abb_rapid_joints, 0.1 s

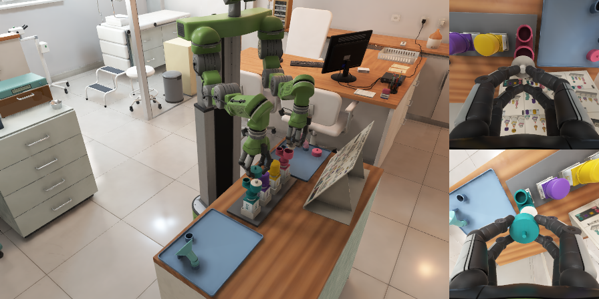R joints 16 47 52 12 122 146 21, 642 -360 244, 0 0 -100, 10 100 0, 30, tips 19 -22 145, 18 24 146, -18 23 145, -18 -23 145. L joints -29 42 45 31 106 164 64, 580 -83 230, 0 0 -100, -32 95 0, 7, tips 18 9 146, 18 -14 146, -18 -5 145, -18 6 145. Torso joints 743. Base. Camera 1348 -993 952, -68 48 -55, 58 81 -1
T_ROB_R: MoveAbsJ [16.1,47.3,52.2,12.3,121.7,145.6,21.1], vmax, fine, tool0;
T_ROB_R: g_MoveTo 30.1;
T_ROB_R: Set_thumb [18.8,-22.1,145.3];
T_ROB_R: Set_index [18.4,24.1,145.5];
T_ROB_R: Set_middle [-18.4,22.7,145.5];
T_ROB_R: Set_ring [-18.4,-23.0,145.4];
T_ROB_L: MoveAbsJ [-29.4,42.2,44.7,31.2,105.8,163.8,63.6], vmax, fine, tool0;
T_ROB_L: g_MoveTo 6.5;
T_ROB_L: Set_thumb [18.4,8.7,146.2];
T_ROB_L: Set_index [18.4,-13.8,146.2];
T_ROB_L: Set_middle [-18.4,-5.5,145.3];
T_ROB_L: Set_ring [-18.4,5.7,145.3];
Set_torso [743.3];
Set_base [0.0,0.0,0.0];

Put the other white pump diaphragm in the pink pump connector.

T_ROB_R: MoveAbsJ [16.1,47.3,52.3,12.3,121.6,145.6,21.1], vmax, fine, tool0;
T_ROB_R: g_MoveTo 14.7;
T_ROB_R: Set_thumb [17.2,7.9,131.4];
T_ROB_R: Set_index [24.4,-20.9,118.5];
T_ROB_R: Set_middle [-12.4,-21.3,119.5];
T_ROB_R: Set_ring [-12.4,21.0,119.4];
T_ROB_L: MoveAbsJ [-29.4,41.4,45.6,31.3,105.6,164.0,63.4], vmax, fine, tool0;
T_ROB_L: g_MoveTo 0.0;
T_ROB_L: Set_thumb [18.4,-1.0,141.6];
T_ROB_L: Set_index [18.4,1.2,140.3];
T_ROB_L: Set_middle [-18.4,7.1,139.1];
T_ROB_L: Set_ring [-18.4,-6.9,139.1];
Set_base [-0.1,-0.2,0.0];
